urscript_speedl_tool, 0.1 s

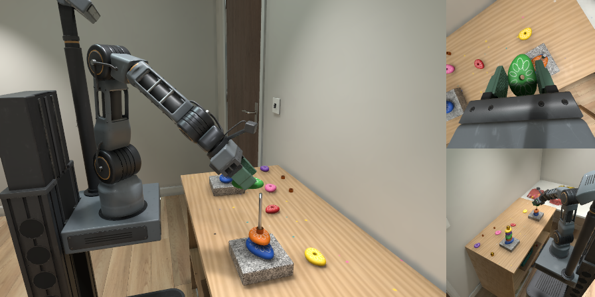R 60 270 641, 69 72 -8, -12 1 -99, 51. Base. Camera 1294, 0 29 96, 100 2 0

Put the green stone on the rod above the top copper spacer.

speedl(in_tool([-0.005, 0.108, -0.076, -0.05, -0.01, 0.03]), a=5)
rq_move(142)
set_base([0.000, 0.000, 0.00])
